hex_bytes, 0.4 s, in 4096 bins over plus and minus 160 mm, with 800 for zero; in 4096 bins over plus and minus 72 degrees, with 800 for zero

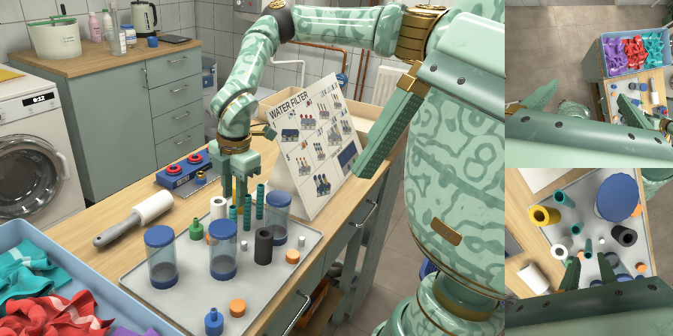R -26 465 666, 0 100 2, 70 1 -71, 32. L 129 155 210, -41 91 -11, -52 -13 85, 110. Base. Camera 598, 1 51 86, 100 -3 0

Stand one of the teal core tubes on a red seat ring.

7F37F49E68008007F3B65800800800800800800000800800800
